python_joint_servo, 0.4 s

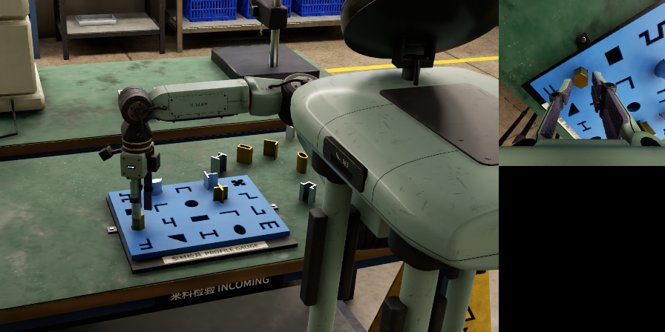R joints 7 107 -90 94 -73 89 26, 623 350 68, 0 -1 -100, 87 -49 0, 34. Torso joints 619. Base. Camera -737 597 851, 84 -31 -44, -33 -94 4
arm.servo_j([0.119, 1.871, -1.576, 1.647, -1.271, 1.551, 0.460])
arm.gripper.move(0.034)
torso.move(0.619)
base.move(0.000, 0.000, 0.000)

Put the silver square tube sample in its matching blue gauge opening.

arm.servo_j([0.359, 1.903, -1.502, 1.864, -1.237, 1.546, 0.478])
arm.gripper.move(0.041)
